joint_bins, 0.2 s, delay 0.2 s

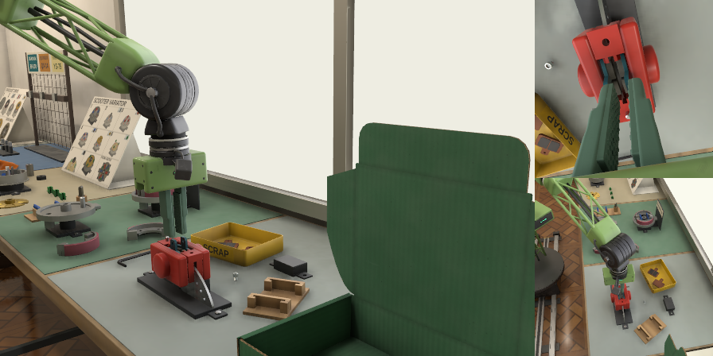R joints 4 44 76 -1 59 -141, 998 -71 104, 2 -1 -100, -68 -73 0, 11. Torso joints 538. Base. Camera 1286 -922 395, -15 97 -21, 99 15 -2

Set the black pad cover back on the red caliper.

118 135 118 100 120 155 76 128 128 128 128
